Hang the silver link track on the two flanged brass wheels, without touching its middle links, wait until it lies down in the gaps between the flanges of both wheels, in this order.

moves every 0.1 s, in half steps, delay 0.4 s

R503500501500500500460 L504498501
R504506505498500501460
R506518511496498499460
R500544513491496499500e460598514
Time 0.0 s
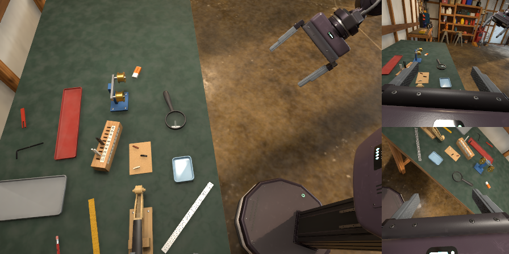C563 R563615347435573480435459564110e667594397 L486628241503507600600499497110e567616157

R493572509484494497460e461620505
R483588493482494496460
R473588471483496495471
R467578454486496496500
R464570447487496498500e482506502
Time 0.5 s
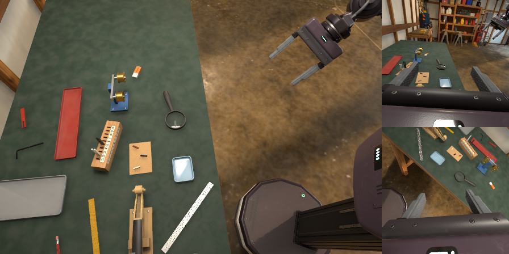C563 R563622349436572474433463564076e661607399 L486628241503507600600499497110e567616157

R461564444487496498500e453534499
R455560437487496498500e433564491
R451558432487496498500e426578481
R453558427487496498500e429578472
R453556427487496498500
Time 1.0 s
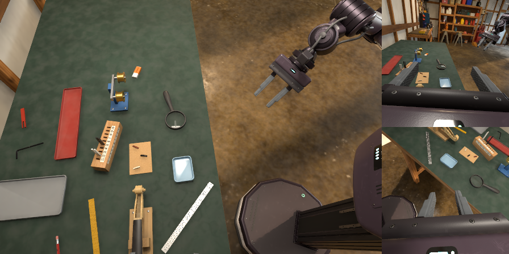C563 R553644339440570460428476566040e657622398 L486628241503507600600499497110e567616156

R453554427489496500500
R452552428489496500500
R451550426487496498500
R450550429487496498500
R450552429487496498500
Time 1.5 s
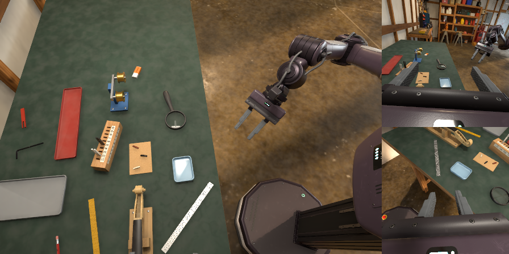C563 R540661319444566449425487565040e638641392 L486628241503507600600499497110e567616156

R449552433487498498500
R450552441489498500500
R457546456492498501500
R468534475
R481520494
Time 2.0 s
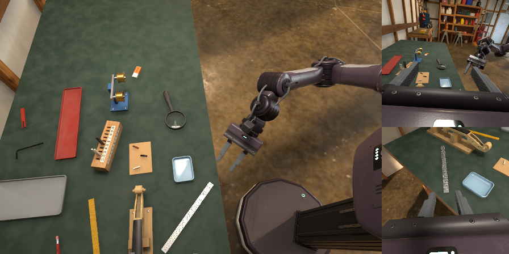C563 R526677298449560439422497562040e624655379 L486628241503507600600499497110e567616156

R494508502
R501502502e497504492
hold
hold
R503504501
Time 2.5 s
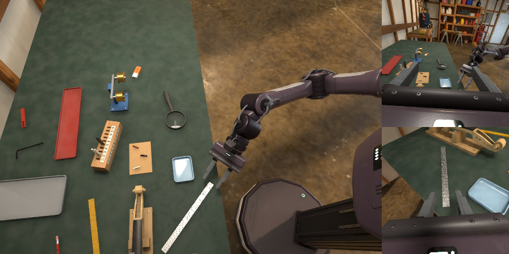C563 R517687289450557435421500561040e617661370 L486628241503507600600499497110e567616156

R503512501
R504522499
R504528499
R504526499
R502522499
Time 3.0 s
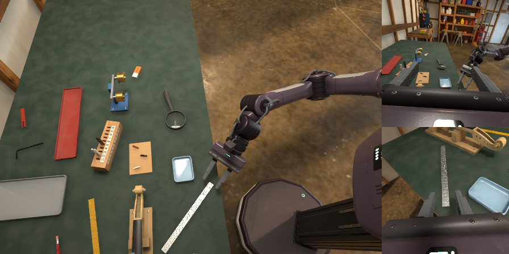C563 R517688289450557436421500561040e617661369 L486628241503507600600499497110e567616156

R503514501
R503506501499500498500
R503504501
hold
hold
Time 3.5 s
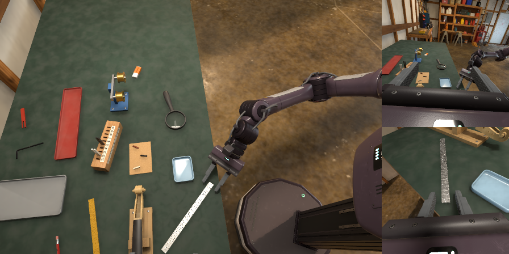C563 R517695288449557435421500561040e619663368 L486628241503507600600499497110e567616156

R503502501500500500460
R503500501
hold
hold
hold
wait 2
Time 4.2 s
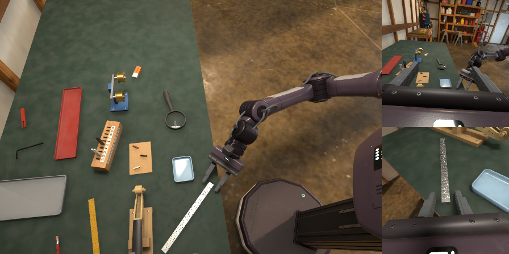C563 R517695288449557435421500562026e619663368 L486628241503507600600499497110e567616156

hold
hold
R501490497
R499480496
R494464494
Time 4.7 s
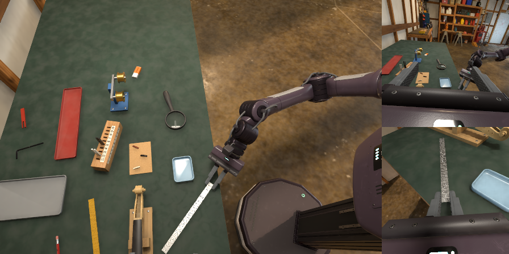C563 R517695288450557435421500562017e619663368 L486628241503507600600499497110e567616156

R492454490
R492442488
R491432486e465490491
R489420487e456484490
R491410486e449476492
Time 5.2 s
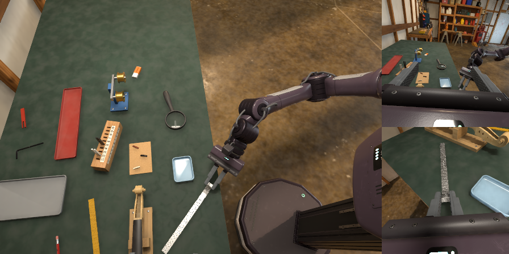C563 R516690287450557435421500561017e617662368 L486628241503507600600499497110e567616156

R492404488e445468494
R495404491e445464494
R498402494
R501402497
R502402499e450432515
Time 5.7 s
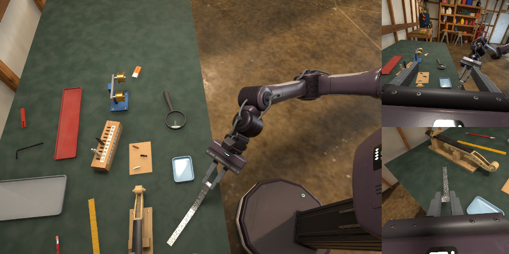C563 R513668283450557435421500561017e607658366 L486628241503507600600499497110e567616156

R502404499e457412534
R503414501e465408533
R503420503e473416526
R503432503e481428517
R503442501e482448504
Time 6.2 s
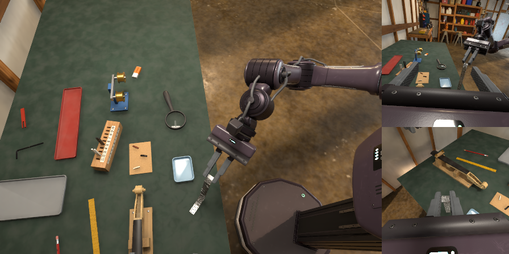C563 R512642281450557435421500562017e593645367 L486628241503507600600499497110e567616156

R503456501e487462500
R503468501e492470503
R503478501e494474502
R503486501e500482506
hold
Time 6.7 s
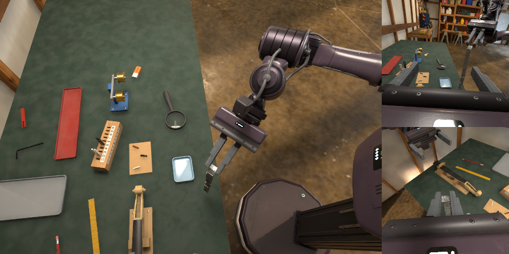C563 R512622281450558435421500561017e586622374 L486628241503507600600499497110e567616156

hold
R504498501
hold
hold
hold
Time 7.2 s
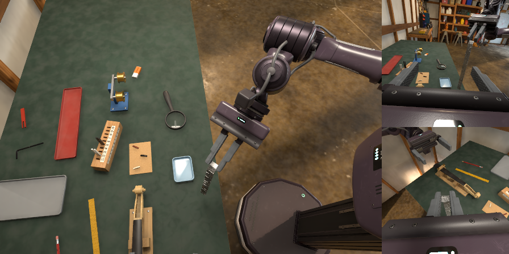C563 R511619282450557435421500561017e586618375 L486628241503507600600499497110e567616156

R505496502
R507496502
hold
hold
hold
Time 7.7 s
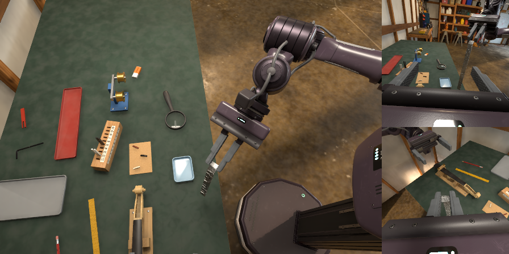C563 R512619281450557435421500561017e586618375 L486628241503507600600499497110e567616156

hold
hold
hold
hold
hold
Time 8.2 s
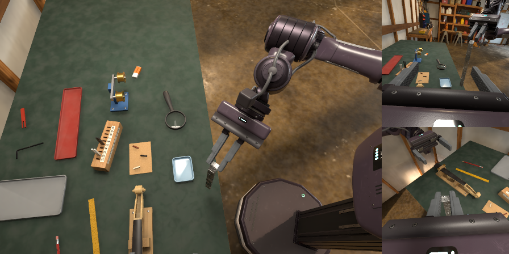C563 R512619281450557435421500561017e586618375 L486628241503507600600499497110e567616156

hold
hold
hold
hold
hold
